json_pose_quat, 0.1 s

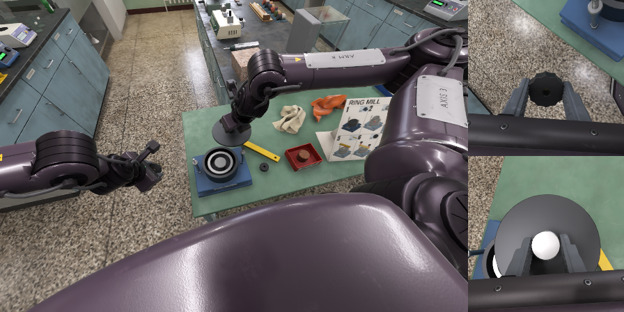R 493 -155 250, 46 10 -88, 21 -98 0, 36. L 431 147 219, 47 -10 -88, -82 -42 -39, 42. Base. Head -20 59. Camera 122 -25 695, 48 -18 -86, -35 -94 0
{"right": {"position": [0.493, -0.155, 0.250], "rotation": [0.024, -0.964, -0.104, -0.243], "gripper": 0.036}, "left": {"position": [0.431, 0.147, 0.219], "rotation": [0.089, -0.813, 0.529, -0.228], "gripper": 0.042}, "base": [0.000, 0.000, 0.000], "head": [-0.357, 1.027]}

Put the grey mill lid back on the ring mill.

{"right": {"position": [0.460, -0.111, 0.260], "rotation": [0.039, -0.955, -0.150, -0.253], "gripper": 0.000}, "left": {"position": [0.430, 0.147, 0.220], "rotation": [0.089, -0.812, 0.529, -0.229], "gripper": 0.033}}
